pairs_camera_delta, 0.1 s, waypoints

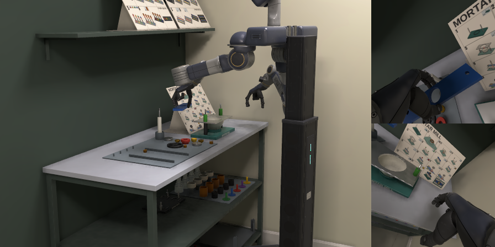R 413 -108 2969, 1 98 20, -79 -11 60, 84, tips 15 -3 124, 23 96 125, 7 96 125, -10 40 66, -22 39 60. L -16 -100 2733, -3 98 17, 98 6 -20, 46, tips 14 -16 124, 23 -77 125, 6 -77 125, -10 -43 56, -22 -41 51. Base. Camera 644, -1 -98 -20

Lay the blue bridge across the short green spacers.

R: position x=+0 y=+0 z=+0 grip=+1 thumb thumb_x=+0 thumb_y=-1 thumb_z=+0 index index_x=+0 index_y=+1 index_z=+0 middle middle_x=+0 middle_y=+0 middle_z=+0 ring ring_x=+0 ring_y=+0 ring_z=+0 little little_x=+0 little_y=+0 little_z=+0 | L: position x=+11 y=-19 z=+22 rotation rx=+1.2 ry=-10.0 rz=-1.3 grip=-14 thumb thumb_x=+2 thumb_y=-29 thumb_z=-7 index index_x=-1 index_y=+15 index_z=-3 middle middle_x=+0 middle_y=+14 middle_z=-4 ring ring_x=+0 ring_y=+1 ring_z=+0 little little_x=+0 little_y=+0 little_z=+0 | base forward=+0 left=+0 turn_left=+0.0
